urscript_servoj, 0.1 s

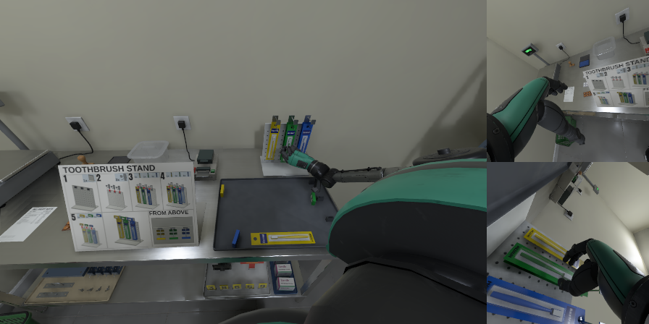R joints 28 78 -72 72 71 51 -73, 508 -572 154, 87 -49 4, 48 87 7, 35, tips 15 22 124, 24 71 125, 6 72 125, -10 40 66, -22 39 59. L joints 78 58 -34 107 69 -107 34, 459 292 485, 0 1 -100, -100 0 0, 96, tips 15 12 123, 21 -106 124, 4 -106 125, -13 -107 122, -28 -104 102. Torso joints 431. Base. Head -31 39. Camera 75 -45 602, 66 -41 -63, -52 -85 0
servoj([0.4895, 1.3657, -1.2600, 1.2598, 1.2377, 0.8960, -1.2739]) # right
rq_move(162) # right
set_thumb([0.015, 0.022, 0.124]) # right
set_index([0.024, 0.071, 0.125]) # right
set_middle([0.006, 0.072, 0.125]) # right
set_ring([-0.010, 0.040, 0.066]) # right
set_little([-0.022, 0.039, 0.059]) # right
servoj([1.3621, 1.0084, -0.6009, 1.8645, 1.2097, -1.8646, 0.5878]) # left
rq_move(0) # left
set_thumb([0.015, 0.012, 0.123]) # left
set_index([0.021, -0.106, 0.124]) # left
set_middle([0.004, -0.106, 0.125]) # left
set_ring([-0.013, -0.107, 0.122]) # left
set_little([-0.028, -0.104, 0.102]) # left
set_torso([0.431])
set_base([0.000, 0.000, 0.0000])
set_head([-0.5482, 0.6802])

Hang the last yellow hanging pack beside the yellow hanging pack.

servoj([0.4210, 1.4789, -1.2691, 1.4282, 1.2996, 0.9323, -1.3399]) # right
rq_move(161) # right
set_thumb([0.016, 0.021, 0.124]) # right
set_index([0.024, 0.072, 0.125]) # right
set_little([-0.021, 0.040, 0.059]) # right
set_base([0.000, 0.000, -0.0001])
